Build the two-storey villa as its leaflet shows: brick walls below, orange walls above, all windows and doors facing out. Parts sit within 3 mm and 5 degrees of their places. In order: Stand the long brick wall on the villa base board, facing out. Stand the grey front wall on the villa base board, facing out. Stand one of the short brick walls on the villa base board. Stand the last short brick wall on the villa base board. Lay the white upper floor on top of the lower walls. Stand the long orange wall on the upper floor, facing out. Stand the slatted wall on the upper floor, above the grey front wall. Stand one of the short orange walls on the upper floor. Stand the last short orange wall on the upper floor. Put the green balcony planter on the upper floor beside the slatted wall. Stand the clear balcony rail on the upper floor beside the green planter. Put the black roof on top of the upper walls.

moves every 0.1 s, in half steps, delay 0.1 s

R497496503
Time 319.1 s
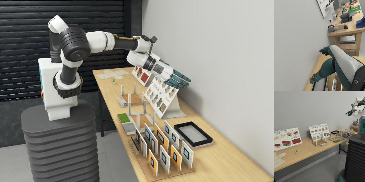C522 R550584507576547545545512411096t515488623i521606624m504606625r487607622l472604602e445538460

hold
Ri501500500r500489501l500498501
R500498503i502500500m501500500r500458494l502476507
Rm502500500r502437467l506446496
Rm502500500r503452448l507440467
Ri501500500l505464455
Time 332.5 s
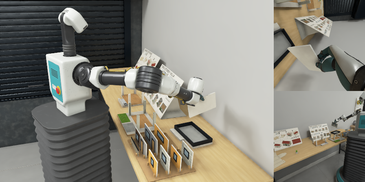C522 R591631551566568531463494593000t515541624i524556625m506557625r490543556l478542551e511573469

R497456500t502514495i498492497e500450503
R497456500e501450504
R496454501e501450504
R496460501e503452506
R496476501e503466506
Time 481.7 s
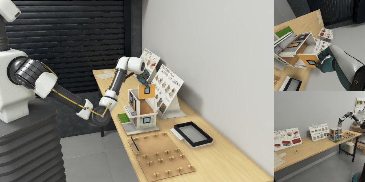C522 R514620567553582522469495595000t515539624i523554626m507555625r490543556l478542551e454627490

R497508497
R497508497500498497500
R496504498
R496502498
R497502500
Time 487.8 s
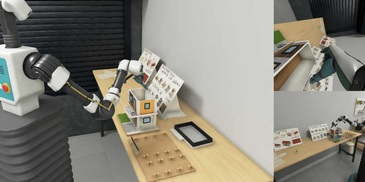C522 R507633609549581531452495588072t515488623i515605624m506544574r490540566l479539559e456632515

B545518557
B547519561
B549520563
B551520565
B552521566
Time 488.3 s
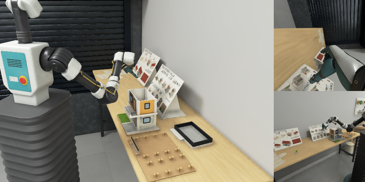C522 R486633663542581541435495576072t515488623i515605624m506544574r490540566l479539559e456632560

B552521566
B550520564
B550520563
B548519561
B545518558
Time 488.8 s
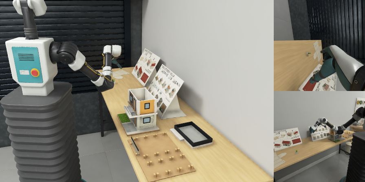C522 R451633717531581549419495559072t515488623i515605624m506544574r490540566l479539559e445632609

B542517555
B539515549
B535513544
B531511539
B526510533
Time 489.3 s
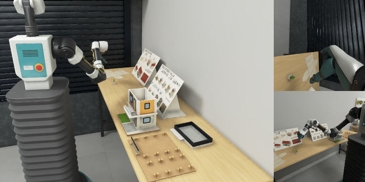C522 R415633752522581554410495544072t515488623i515605624m506544574r490540566l479539559e429632646

B521508527
B516506521
B511503513
hold
hold
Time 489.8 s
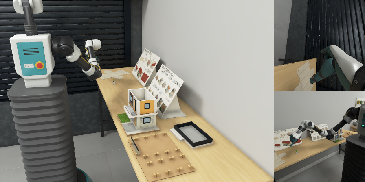C522 R398633765518581555407495536072t515488623i515605624m506544574r490540566l479539559e419632662

hold
hold
hold
hold
hold
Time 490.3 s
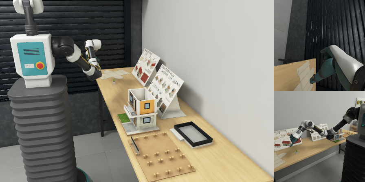C522 R398633764518581556407495537072t515488623i515605624m506544574r490540566l479539559e418632663

hold
hold
R506502500499506501500t500506501i500497501
R513510505499512501500t500517501i500488501
R524524510496522501500i500488501
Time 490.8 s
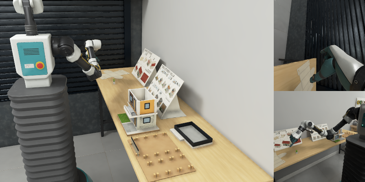C522 R399634765519582554408495539066t515492624i515603625m506544574r490540566l479539559e418632663

R534534515494530503500t500512500i500488500
R541540516493534504500t500514500i500488500
R542542515494534503500t500515500i500488500
R542542512496534501500t500512500i500488500
R544544508496536501500t500503500i500495500
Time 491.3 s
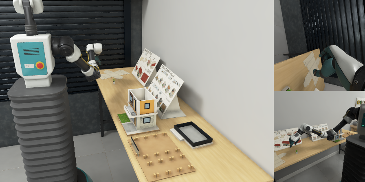C522 R409644769529585544421495562031t515517624i515581625m506544574r490540566l479539559e416634662

R544546505494536500500t500501500i500495500
R542548504496536498500t500497500i500499500
R544550502497536497500t500503499i500494499m500500499r500500499
R544550500499536496500t500502500i500498500m500499500r500501500
R544554497500536494500t500505499i500495499m500500499
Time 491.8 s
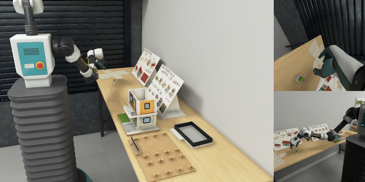C522 R421657770541587529445498583024t515519624i515573625m506544574r490540566l479539559e413636661

R541556494502536493500t500499500i500501500m500500501r500500501
R540558490503534492500t500500501i500501500
R537558487502532490500t500499501m500500501
R530546488502526490500
R519534491502518493500
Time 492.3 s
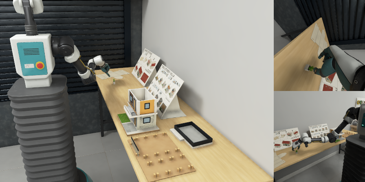C522 R433672768553583515471500596023t515520625i515573625m506543575r490540566l479540559e408639659

R507516493
R502504496501502499500
R499496499501500499500
hold
hold
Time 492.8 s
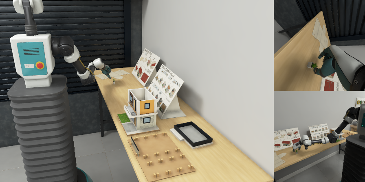C522 R434676767556582513477500597023t515520625i515573625m506543575r490540566l479540559e407639659

R507506496500490500500
R517522495500480500500
R528538498500484500500
R531544504
R528538506500498500500
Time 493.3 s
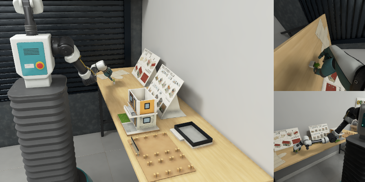C522 R438682767554582518468500595023t515520625i515573625m506543575r490540566l479540559e410639657

R520528506
R513518505
R507512502t500506500i500496500
R503504500
R501500499t500506500
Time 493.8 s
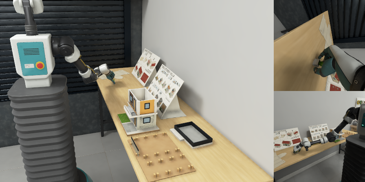C522 R443688769554582518467500595019t515523625i515571625m506543575r490540566l479540559e410637660

Rt500505500i500496500
R500498497t500505500
Rt500505500i500496500
Rt500501499i499500500
Rt500504498i500495499m500500498r500500498l500500499
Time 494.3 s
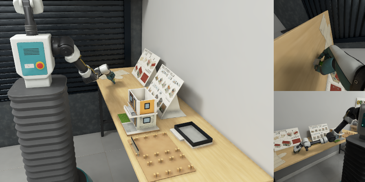C522 R443689769554582519467500595011t515530625i515568625m506543575r490540566l479540559e410637661

Rt501506498i501493498m500500497r500500497l500500497
Rm500500497r500500497
R497486497m500500497r500500497l501500498
R496468498t500507499m500500497r500500497l501501498
R489440500m500500497r500500497l500500498
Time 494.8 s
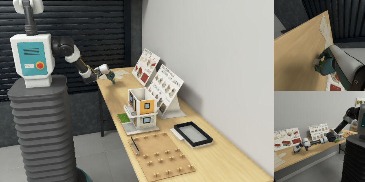C522 R443688769554582519467500595010t515530624i516567625m506544570r490540562l479540556e410637661

R475414499500496500500m500500497r500500497l500500498
R451404497499492499500
R427414493499490499500t501506498m500500497r500501498l500501498
R408428488499488499500
R400440482499486499500
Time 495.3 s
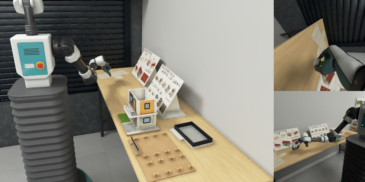C522 R432669769554582521462501593010t515530624i516567625m507544566r490540559l479541553e410638659

R399442478500486500500m500501499r499501499
R402442472500488500500
R406438465501488501500
R412436460501490501500
R426442460500492503500
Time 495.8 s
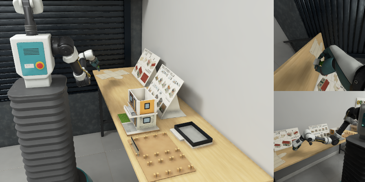C522 R407654763551581528452500588011t515530624i516567625m507545564r490541558l478541552e398643657

R446456466499494501500
R471474478500496500500
R487488490
hold
hold
